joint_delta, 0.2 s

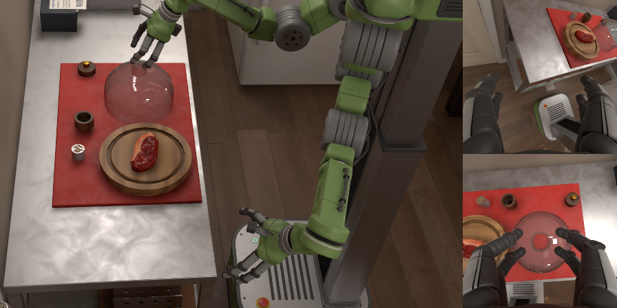R joints 1 -22 59 82 36 -111 126, 551 -201 191, 47 0 -88, -1 -100 0, 52, tips 18 -34 146, 18 34 147, -18 34 147, -18 -34 147. L joints 72 -36 83 52 101 -146 77, 324 426 169, 52 -44 -73, -30 -90 33, 126, tips 18 74 147, 18 -74 147, -18 -74 147, -18 74 147. Torso joints 800. Base. Camera 544 1321 1414, -13 -68 -72, -99 8 10

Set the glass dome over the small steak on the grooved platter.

R500500485499489523488501t500500500i500500500m500500500r500500500 B500500500
